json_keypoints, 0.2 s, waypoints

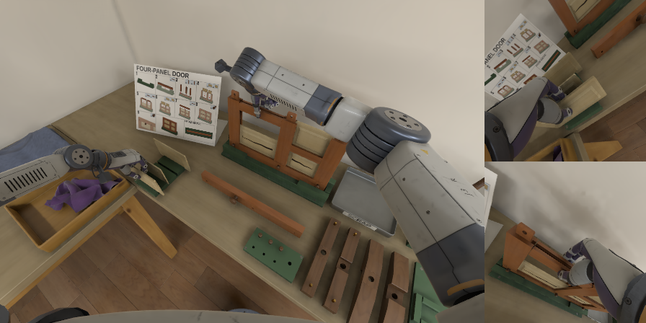R 705 -14 269, 1 0 -100, 87 -49 1, 18, tips 15 36 126, 21 69 128, 3 69 129, -10 41 66, -21 39 60. L 547 408 90, 7 -3 -100, -83 56 -7, 4, tips 15 -38 125, 19 -58 126, 4 -57 125, -10 -40 66, -22 -39 59. Base. Head 4 50. Camera 127 6 697, 64 5 -77, 7 -100 0
{"right": {"points": [703.6, -14.1, 389.0, 688.2, -4.9, 268.8, 721.5, -23.7, 269.2], "thumb": [14.9, 35.5, 125.6], "index": [20.9, 68.9, 128.1], "middle": [2.6, 68.5, 129.1], "ring": [-9.7, 40.5, 65.9], "little": [-21.3, 39.0, 59.9]}, "left": {"points": [538.7, 411.6, 209.3, 536.5, 414.3, 88.8, 556.6, 400.8, 90.6], "thumb": [15.0, -38.0, 124.8], "index": [19.3, -57.7, 125.6], "middle": [3.7, -56.9, 125.3], "ring": [-9.6, -40.2, 66.2], "little": [-21.5, -39.2, 59.2]}, "base": [0.0, 0.0, 0.000], "head": [0.071, 0.874]}

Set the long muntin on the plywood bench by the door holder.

{"right": {"points": [703.6, -14.2, 436.9, 694.3, -8.7, 316.8, 714.9, -20.3, 317.0], "thumb": [16.3, 61.8, 115.6], "index": [20.7, 57.0, 125.8], "middle": [3.6, 55.8, 124.8], "little": [-21.1, 39.0, 60.0]}, "left": {"points": [538.6, 411.6, 201.9, 538.3, 413.1, 81.5, 554.9, 401.9, 83.0], "thumb": [16.4, -67.7, 111.3], "index": [20.0, -43.3, 119.9], "middle": [4.5, -46.5, 120.4], "ring": [-9.6, -39.7, 65.5], "little": [-21.4, -39.3, 59.2]}, "base": [-0.1, -0.1, 0.000]}
